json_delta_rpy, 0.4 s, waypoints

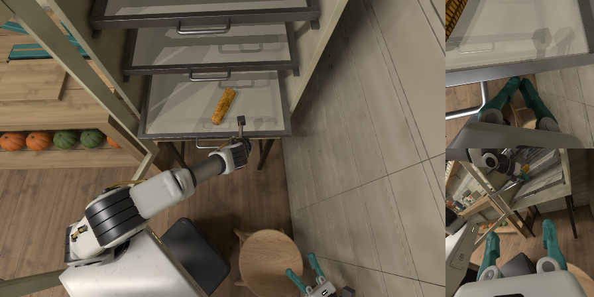R 416 -277 869, 27 95 -14, 91 -30 -29, 72. L 593 98 861, 55 24 -80, 39 -92 -1, 0. Camera 334 -84 1583, 24 28 -93, 70 -71 -4

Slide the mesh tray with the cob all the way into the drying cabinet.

{"right": {"position": {"x": 0.2, "y": 0.5, "z": 0.1}, "rotation": {"roll": -0.1, "pitch": -0.1, "yaw": 0.0}}, "left": {"position": {"x": 71.1, "y": 74.7, "z": 1.2}, "rotation": {"roll": 2.8, "pitch": -7.7, "yaw": 7.9}}}
